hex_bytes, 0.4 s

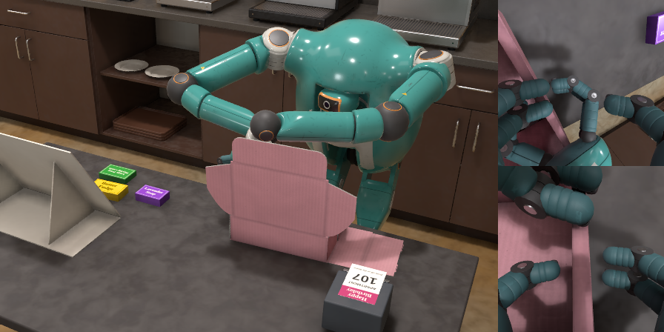R 4 889 1365, -25 71 -66, -94 1 35, 37, tips 0 -27 129, 12 27 131, -12 26 130. L -34 814 1367, -34 89 29, -67 -45 59, 47, tips 0 29 129, 12 -36 134, -12 -34 134. Base. Camera 910, 1 48 88, 100 -1 0

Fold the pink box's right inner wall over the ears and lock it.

800800800800800800B4880080080080080080080080080080185774F800800800AC480080080080088B7D980087B7CC800800800
